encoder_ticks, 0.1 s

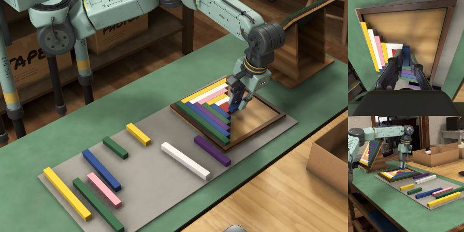R joints -61 111 101 70 -114 -103 -92, 717 278 873, -26 1 -97, 96 -6 -26, 17. Torso joints 569. Base. Camera 1419 -580 1769, -57 50 -66, 66 75 0
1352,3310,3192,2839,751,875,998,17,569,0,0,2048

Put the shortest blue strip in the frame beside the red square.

1351,3308,3193,2835,753,876,993,11,569,0,0,2048
